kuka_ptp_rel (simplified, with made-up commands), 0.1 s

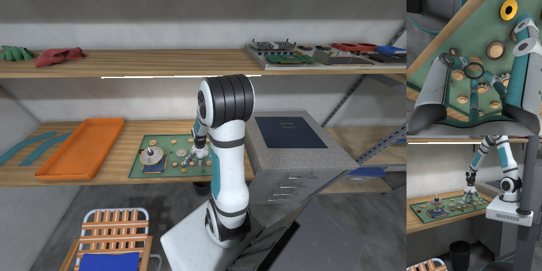R joints 22 16 132 0 33 15, 416 -141 58, 0 0 -100, 80 -60 0, 39, tips 0 -27 147, 99 -32 140, 16 22 146, -17 22 147, -100 -32 139. Torso joints 632. Base. Camera 7 138 781, 57 -42 -71, -59 -81 0

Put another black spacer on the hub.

PTP_REL {A1 -0.04, A2 -0.03, A3 -0.04, A4 0.00, A5 0.07, A6 0.04}
GRIP(23.9)
SET_little({little_x 2.5, little_y 0.6, little_z 1.9})
